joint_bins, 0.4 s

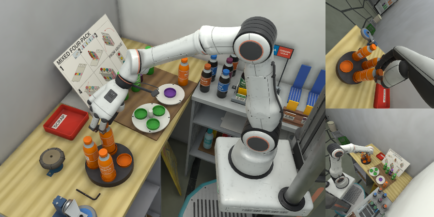R joints 20 10 113 41 51 -133, 624 -73 199, 28 -14 -95, 54 84 4, 21, tips 21 46 176, 34 87 178, 9 90 178, -14 61 79, -31 59 72. Torso joints 528. Camera 360 670 1125, 4 -67 -74, -100 -6 0

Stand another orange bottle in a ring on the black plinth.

128 131 130 133 125 123 14 126 110 134 129 137 131 129 138 131 128 128 128 128 128 128 128
